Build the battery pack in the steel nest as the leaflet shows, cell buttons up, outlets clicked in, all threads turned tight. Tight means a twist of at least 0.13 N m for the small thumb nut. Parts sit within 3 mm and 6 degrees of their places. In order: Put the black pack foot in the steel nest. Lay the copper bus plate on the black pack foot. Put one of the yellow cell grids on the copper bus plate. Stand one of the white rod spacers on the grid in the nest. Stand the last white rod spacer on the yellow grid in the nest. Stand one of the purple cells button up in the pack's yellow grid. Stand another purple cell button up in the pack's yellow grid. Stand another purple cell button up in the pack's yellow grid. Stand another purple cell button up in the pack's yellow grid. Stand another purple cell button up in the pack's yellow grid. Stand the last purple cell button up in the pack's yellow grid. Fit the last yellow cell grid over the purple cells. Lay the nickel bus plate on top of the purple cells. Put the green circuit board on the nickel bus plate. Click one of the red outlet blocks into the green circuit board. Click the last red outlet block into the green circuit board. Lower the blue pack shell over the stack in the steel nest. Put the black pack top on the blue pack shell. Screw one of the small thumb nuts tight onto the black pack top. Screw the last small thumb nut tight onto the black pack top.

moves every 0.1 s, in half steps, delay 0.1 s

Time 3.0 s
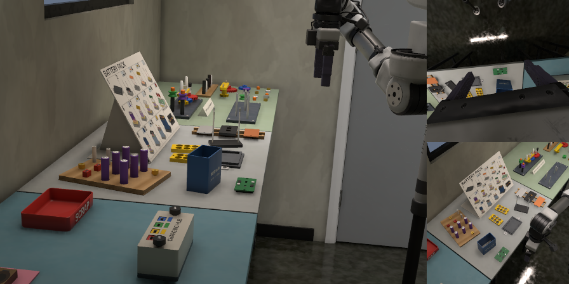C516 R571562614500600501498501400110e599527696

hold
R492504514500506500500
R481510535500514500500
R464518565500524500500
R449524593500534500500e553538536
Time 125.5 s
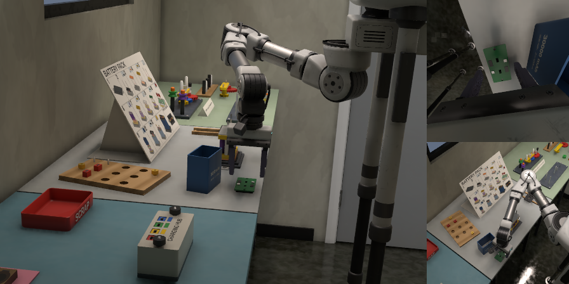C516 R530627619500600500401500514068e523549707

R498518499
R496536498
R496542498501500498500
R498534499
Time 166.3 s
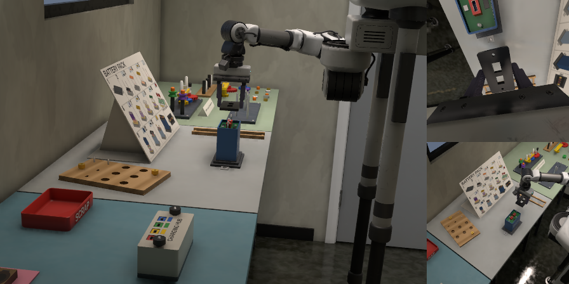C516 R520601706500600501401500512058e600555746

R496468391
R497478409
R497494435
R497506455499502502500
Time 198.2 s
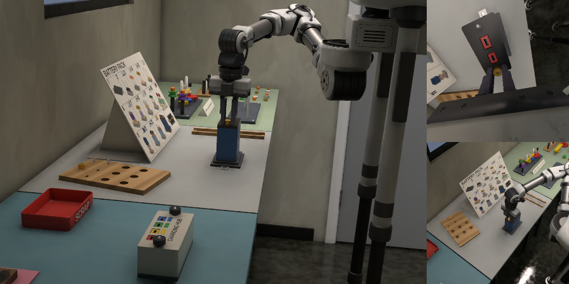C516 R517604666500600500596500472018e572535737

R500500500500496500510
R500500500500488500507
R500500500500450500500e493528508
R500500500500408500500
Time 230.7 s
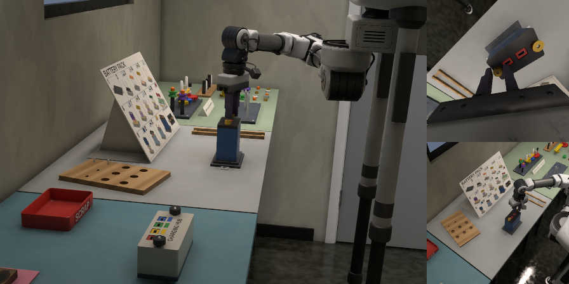C516 R521604687500600500457500410025e587560746

R502500501502374501500
R500500500500382500484
R499500502500424500500
R500500500500480500500
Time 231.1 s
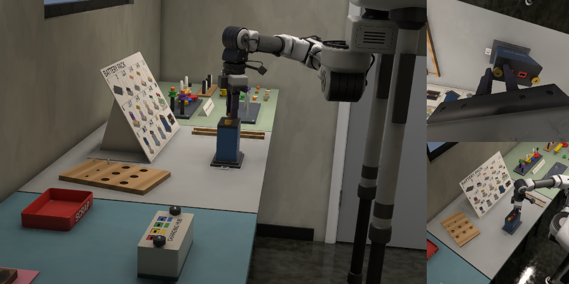C516 R521604687500600500541500409025e587562746

R500500500500548500500
R500500500500596500500
R500500500500622500500
R500500500500626500500
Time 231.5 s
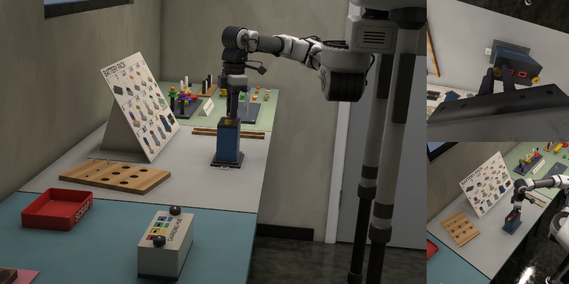C516 R521604687500600500521500402018e587560746

R500500500500626500500
R498500499500626500500
R498500499500626500500
R500500500498626499500
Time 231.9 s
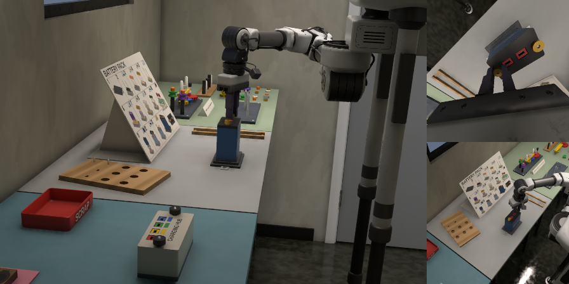C516 R521604687500600500438500422017e589552745

R500500500500626500500
R498500499500628500500e509444487
R498500499500628500500
R500500500500626500500e504478493
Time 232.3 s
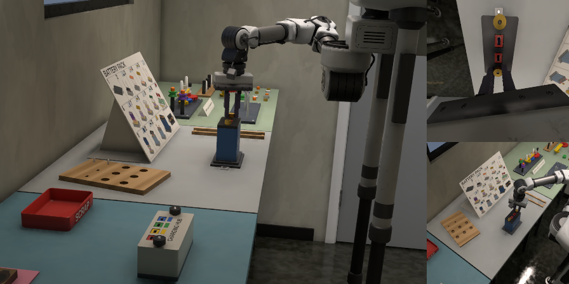C516 R521604687500600500400500500017e591542743

R500500500500626500500e502492496
R499500502500626500500e499506502
R500500500500626500500e500498500
R500500500498626499500e499508502
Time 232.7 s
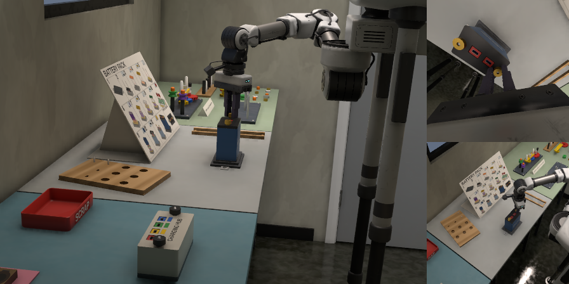C516 R520604687500600500437500578017e592538742

R500500500498628499500e503496499
R500500500500628500500e501504503
R500500500500626500500e501494498
R500500500500626500500e498508504
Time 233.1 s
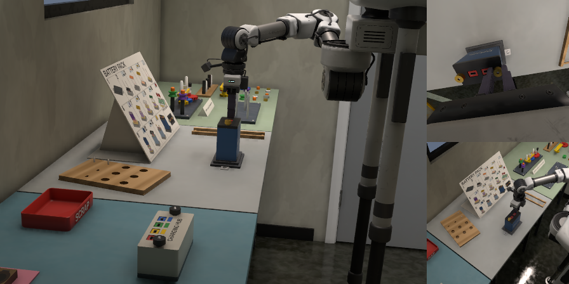C516 R520604687500600500522500598017e592539742

R500500500500626500500e500498500
R500500500498626499500e502502501
R500500500498626499500e503498499
R500500500500628500500e502492496
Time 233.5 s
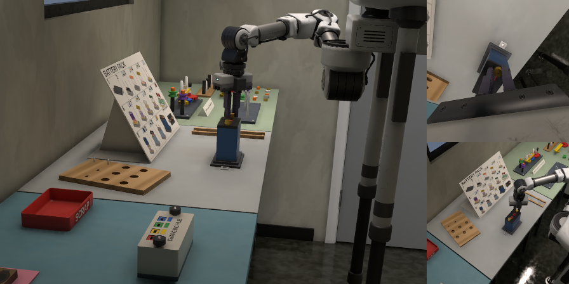C516 R521604687500600500589500545017e592539742

R500500500500628500500e501494498
R500500500500618500500
R500500500500576500500e503486495
R500500500500532500500
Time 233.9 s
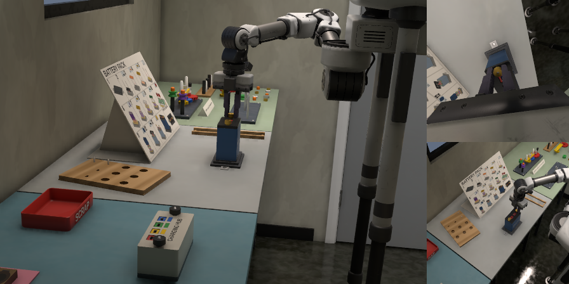C516 R521604687500600500591500460017e592537741

hold
hold
R500500500500496500510
R500500500500486500507
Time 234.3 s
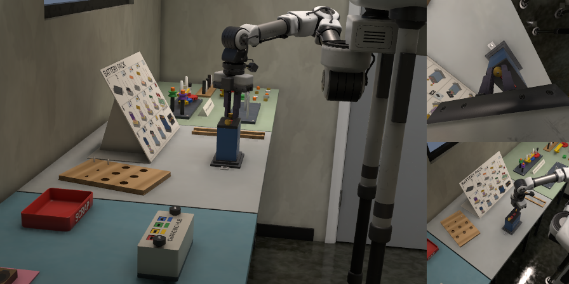C516 R521604687500600500585500447017e593536741

R500500500500448500500
R500500500500406500500
R498500499500384500500
R498500499500380500500
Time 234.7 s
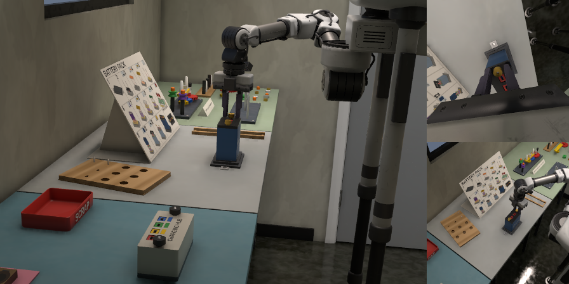C516 R521604687500600500598500479027e592540742

R500500500500378500500
R500500500502378501500e489550512
R500502500502378501500
R498502499500378500500
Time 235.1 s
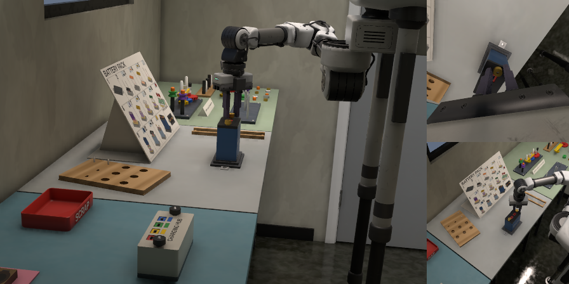C516 R521604687500600500580500560024e590549745

R500500500500378500500
R500500500500378500500
R500500500500378500500
R500500500500378500500e498500499
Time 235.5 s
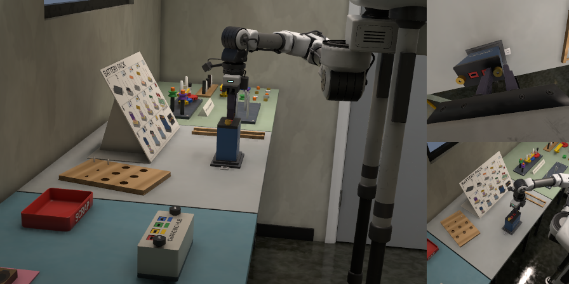C516 R520605687500600500506500600024e588558746

R500500500500378500500
R501500498500378500500e499504502
R501500498499378502500e504498500
R500500500502378501500
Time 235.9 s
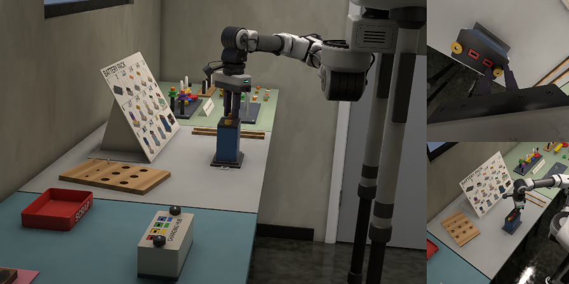C516 R520604687500600500428500570024e587560746

R502500501502378501500e500502500
R500500500500378500500e503492499
R502500501500378500500
R500500500500378500500e500500500
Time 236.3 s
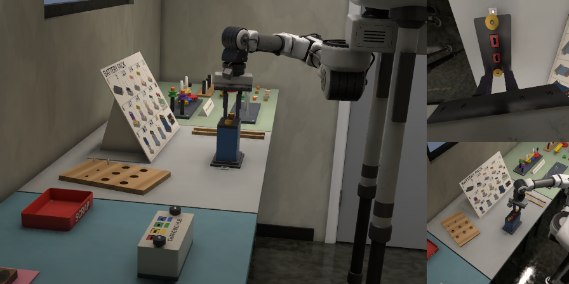C516 R521605687500600500400500491024e588559746

R500500500500378500500e501494498
R500500500500380500500
R502500501500378500500e500502500
R500500500500386500484e502494501
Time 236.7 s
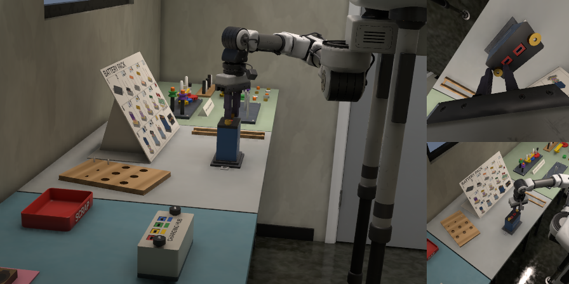C516 R521604687500600500442500419024e588559746

R500500500500428500500
R500500500500482500500
R500500500500546500500
R500500500500592500500
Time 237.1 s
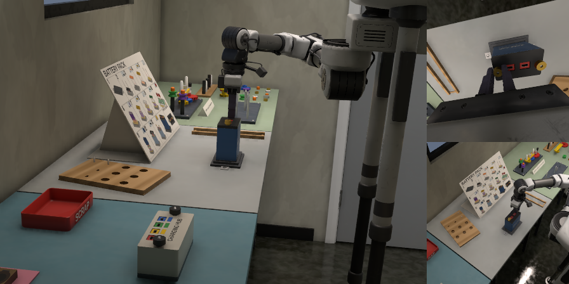C516 R521604687500600500490500401017e588559746

R500500500500616500500
R500500500500620500500
R500500500500622500500
R498500499500622500500e509450489
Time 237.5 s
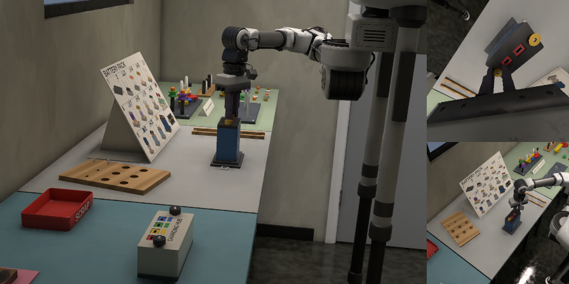C516 R521605687500600500426500432017e589552745

R498500499500620500500
R500500500500620500500
R500500500498620499500
R500500500498622499500e503484495
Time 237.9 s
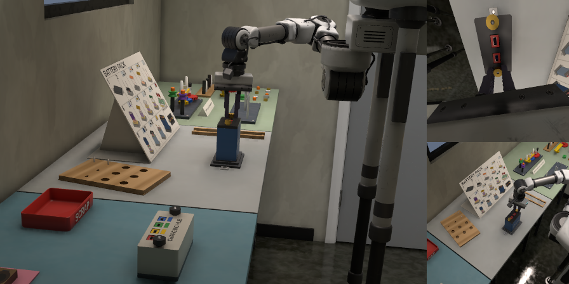C516 R521605687500600500401500511017e591542743

R500500500500622500500e500490496
R500500500500620500500e498500499
R500500500500620500500e501496498
R500500500500622500500e499492497
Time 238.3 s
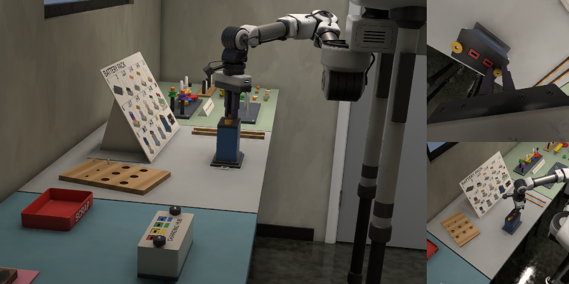C516 R521605687500600500443500582017e592539742

R499500502500624500500e500498500
R499500502498624499500e500500500
R498500499498624499500e499506502
R500500500500622500500e502490496
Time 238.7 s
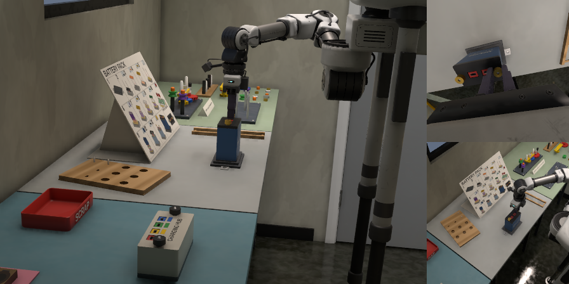C516 R520605687500600500525500597018e592539742

R500500500500620500500e500502500
R501500498500614500500e500500500
R498500499500576500500
R498500499500532500500
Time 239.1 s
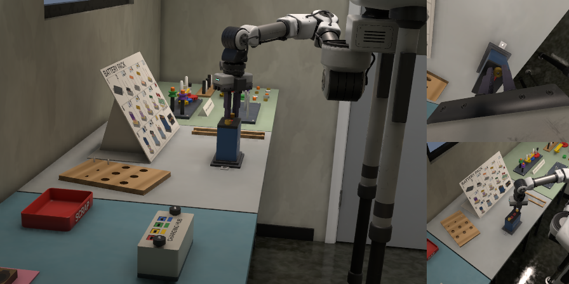C516 R521605688500600500588500547018e592539742

hold
hold
R498500499499518502500e502504501
R498500499499536502500e499520506
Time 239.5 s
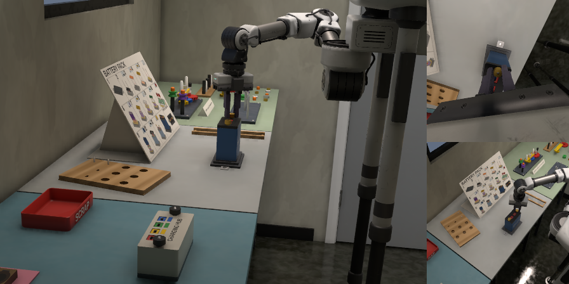C516 R521605688500600500594499534017e592538741

R498500499500538500500
R498500499500528500500e496508503
R498500499500516500500
hold
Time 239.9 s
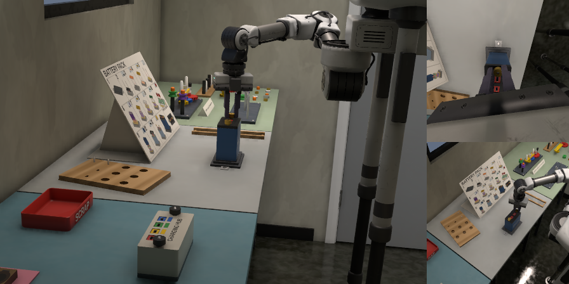C516 R521605687500600500599500512017e592540742

hold
R498500499499502502511
hold
hold
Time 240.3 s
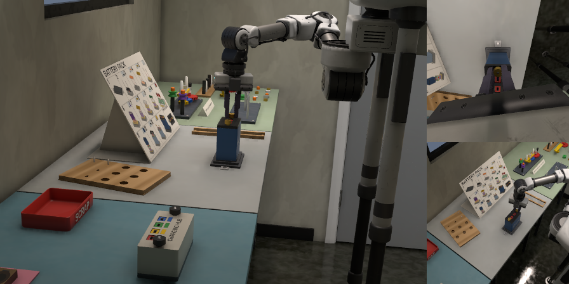C516 R521605687500600500600500509017e592540742

R500500500500500500500
hold
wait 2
R500472500
R500440500
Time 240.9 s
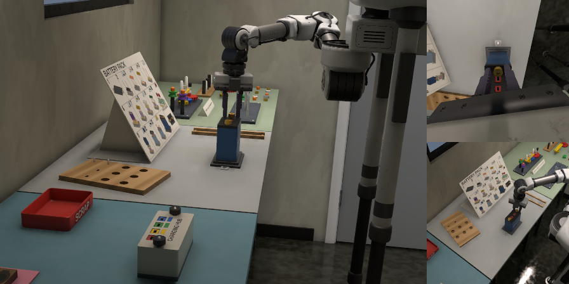C516 R521605687500600500600500508028e592540742

R500404500
R500384500500500500540
R500392500500500500540
R500420500500500500540e496488495
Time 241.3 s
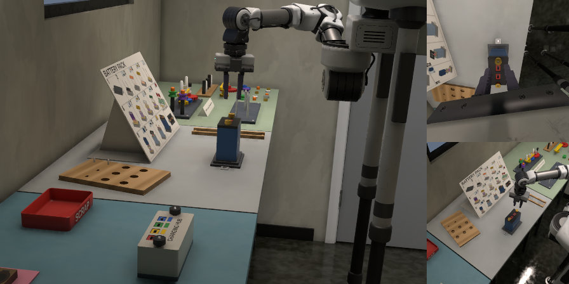C516 R521587687500600500600500508028e594533740

R500458500501498498540e490508506
R500486500499500497540
R500500500500500500540
R500500500500500500500
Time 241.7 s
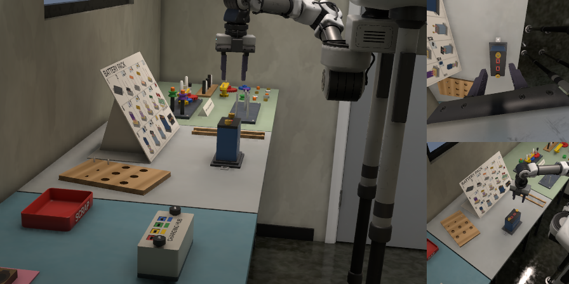C516 R521576687500600500600500509055e593532739

R500500500
hold
hold
hold
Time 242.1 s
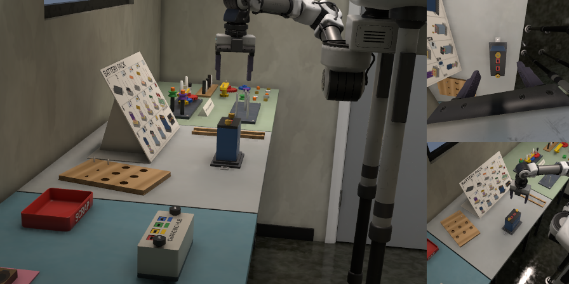C516 R521576687500600500600500509080e593532739

hold
hold
hold
hold
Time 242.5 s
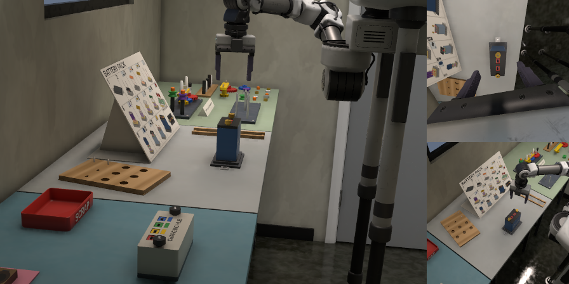C516 R521576687500600500600500509080e593532739

hold
hold
hold
hold
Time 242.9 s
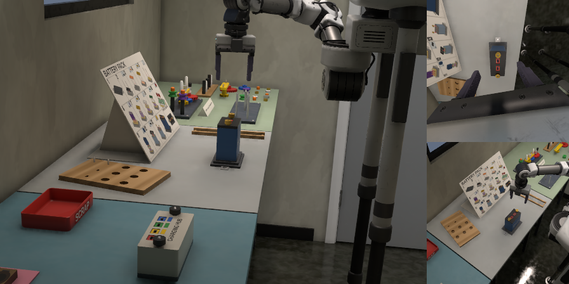C516 R521576687500600500600500509080e593532739

done
